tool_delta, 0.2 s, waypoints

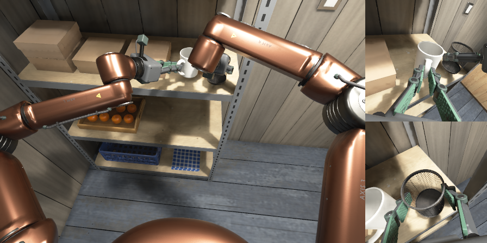R 138 477 616, 30 66 68, 92 0 -40, 78. L -28 459 600, 61 46 64, 72 0 -69, 14. Camera 1034, 0 80 59, 100 0 0

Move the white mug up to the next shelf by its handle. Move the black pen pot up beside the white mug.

R526492563502501498490 L497483542504502498486
